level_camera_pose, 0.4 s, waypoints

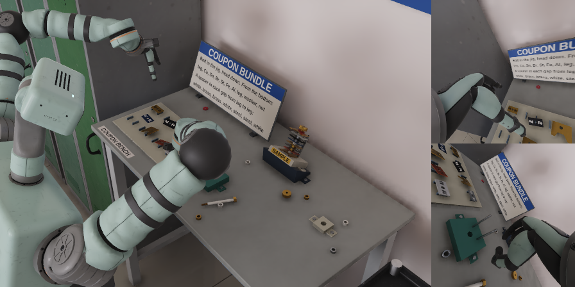R 4 842 1017, 19 98 7, 44 -14 89, 10, tips 14 23 91, 14 55 92, 6 36 62. L -181 732 1318, 31 95 -1, -4 0 -100, 60, tips 13 10 103, 13 -88 104, 5 -37 63. Base. Camera 937, 0 61 79, 100 0 0
R501711504519598507544486589010t500500500i500500500m500500500 L455683579531595499496500400060t500500500i500500500m500500500 B500500500

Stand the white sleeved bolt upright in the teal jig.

R509719496533594503506494600010t500500501i500500499 Li500499500
